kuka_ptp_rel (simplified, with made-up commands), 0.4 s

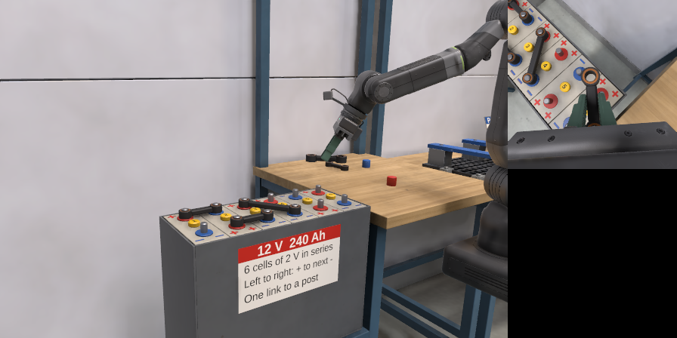R joints -58 15 96 -6 39 12, 391 379 999, 32 38 -87, 76 -65 0, 17. Torso joints 353. Base. Camera -478 1168 1236, 82 -52 -23, -53 -85 0

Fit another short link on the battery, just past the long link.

PTP_REL {A1 1.97, A2 6.81, A3 -10.94, A4 13.73, A5 4.88, A6 -26.30}
GRIP(0.2)
